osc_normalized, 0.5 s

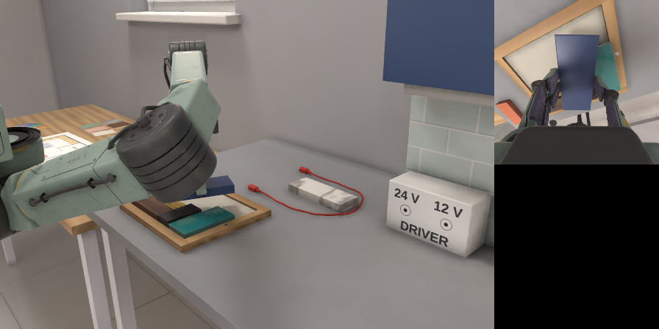R 570 -37 82, 0 0 -100, -41 -91 0, 59. Base. Camera 81 -798 442, 59 73 -34, 76 -64 -4

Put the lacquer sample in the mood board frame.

[0.093, 0.535, -0.039, 0.000, 0.005, 0.524, 0.20, 0.000, 0.000, 0.000]
